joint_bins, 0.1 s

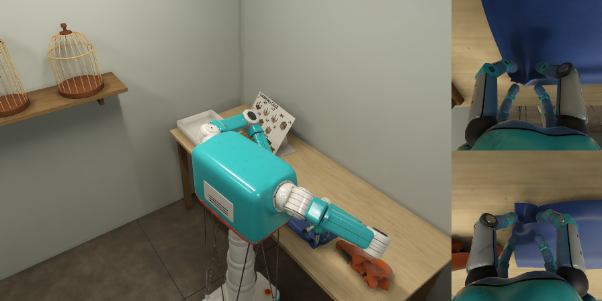R joints 38 58 -75 130 49 -80 43, 265 -242 39, 1 -1 -100, 78 62 0, 42, tips 0 -28 123, 28 0 123, 0 28 123, -28 0 123. L joints 78 29 -107 114 -115 61 56, 295 93 39, 1 0 -100, 62 -79 1, 42, tips 0 28 123, 28 0 123, 0 -27 123, -28 0 123. Torso joints 532. Base. Camera -733 -811 1353, 51 63 -59, 77 -64 -2

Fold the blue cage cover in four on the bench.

132 129 131 123 135 129 123 85 128 128 128 128 128 128 128 128 128 128 128 128 131 130 131 123 135 127 119 84 128 128 128 128 128 128 128 128 128 128 128 128 128 128 128 128
